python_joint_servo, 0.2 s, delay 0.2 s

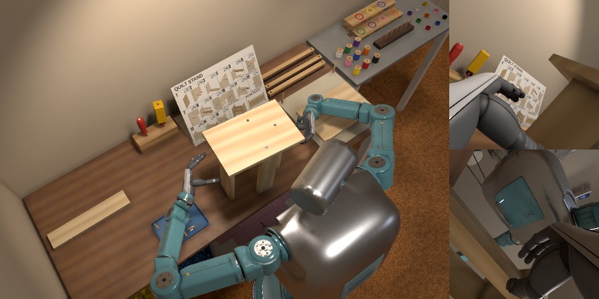R joints 73 56 -84 83 -1 95 -26, 421 -171 1032, 14 95 28, -99 15 1, 37, tips 15 21 124, 21 73 125, 4 73 125. L joints 88 77 -102 116 37 25 121, 475 177 1056, -6 -100 -7, -99 6 -9, 96, tips 15 12 123, 21 -101 126, 4 -106 125. Torso joints 266. Base. Camera -157 521 2397, 43 -28 -86, -57 -82 -2
right.servo_j([1.276, 0.980, -1.473, 1.450, -0.010, 1.663, -0.458])
right.gripper.move(0.037)
right.move_thumb(0.015, 0.021, 0.124)
right.move_index(0.021, 0.073, 0.125)
right.move_middle(0.004, 0.073, 0.125)
left.servo_j([1.541, 1.348, -1.778, 2.021, 0.650, 0.430, 2.113])
left.gripper.move(0.096)
left.move_thumb(0.015, 0.012, 0.123)
left.move_index(0.021, -0.101, 0.126)
left.move_middle(0.004, -0.106, 0.125)
torso.move(0.266)
base.move(0.000, 0.000, 0.000)

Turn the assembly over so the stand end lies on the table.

right.servo_j([1.272, 0.975, -1.475, 1.449, -0.024, 1.684, -0.465])
right.gripper.move(0.038)
right.move_thumb(0.015, 0.020, 0.124)
right.move_middle(0.004, 0.072, 0.126)
left.servo_j([1.557, 1.369, -1.826, 2.061, 0.599, 0.454, 2.246])
left.move_index(0.021, -0.105, 0.124)
